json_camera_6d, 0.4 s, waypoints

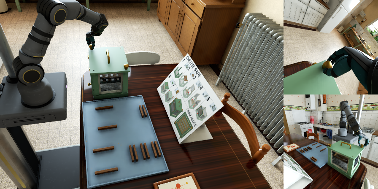R -304 -294 1237, -8 73 68, -64 -56 53, 21, tips 12 22 104, 18 56 105, 4 55 105. Base. Camera 889, 8 -72 -69
{"arm": {"position": [-0.304, -0.294, 1.237], "rotation": [-0.763, 0.393, -0.513, -0.642, -0.559, 0.525], "gripper": 0.021, "thumb": [0.012, 0.022, 0.104], "index": [0.018, 0.056, 0.105], "middle": [0.004, 0.055, 0.105]}, "base": [0.000, 0.000, 0.000]}

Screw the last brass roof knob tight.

{"arm": {"position": [-0.304, -0.293, 1.236], "rotation": [-0.988, -0.150, 0.042, 0.133, -0.669, 0.731], "gripper": 0.007, "thumb": [0.014, 0.032, 0.102], "index": [0.017, 0.049, 0.104], "middle": [0.004, 0.052, 0.104]}, "base": [0.000, 0.000, 0.000]}
